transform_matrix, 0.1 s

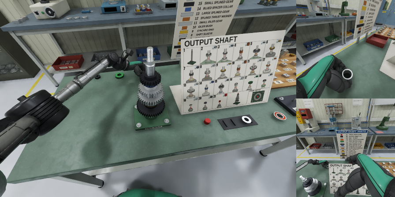R 502 -258 461, 0 61 -79, 100 0 0, 96, tips 15 -12 123, 21 106 124, 4 106 125, -13 107 122, -28 104 102. L 719 87 19, -16 -59 -79, -97 26 0, 18, tips 15 -24 124, 15 -69 125, 7 -43 66, -10 -41 58, -21 -40 53. Base. Camera 192 10 431, 66 9 -75, 11 -99 -3
right matrix: -0.004 1.000 0.001 0.502 0.789 0.002 0.614 -0.258 0.614 0.003 -0.789 0.461; gripper: 0.096; thumb: 0.015 -0.012 0.123; index: 0.021 0.106 0.124; middle: 0.004 0.106 0.125; ring: -0.013 0.107 0.122; little: -0.028 0.104 0.102
left matrix: -0.202 -0.967 -0.156 0.719 -0.763 0.255 -0.594 0.087 0.614 -0.001 -0.789 0.019; gripper: 0.018; thumb: 0.015 -0.024 0.124; index: 0.015 -0.069 0.125; middle: 0.007 -0.043 0.066; ring: -0.010 -0.041 0.058; little: -0.021 -0.040 0.053
base: 0.000 0.000 0.000

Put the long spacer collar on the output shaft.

right matrix: -0.004 1.000 0.002 0.502 0.789 0.002 0.614 -0.258 0.614 0.004 -0.789 0.461
left matrix: -0.203 -0.967 -0.155 0.715 -0.762 0.255 -0.594 0.086 0.614 -0.002 -0.789 0.047; gripper: 0.003; thumb: 0.017 -0.046 0.117; index: 0.018 -0.046 0.118; middle: 0.007 -0.043 0.064; ring: -0.010 -0.041 0.057; little: -0.021 -0.041 0.052
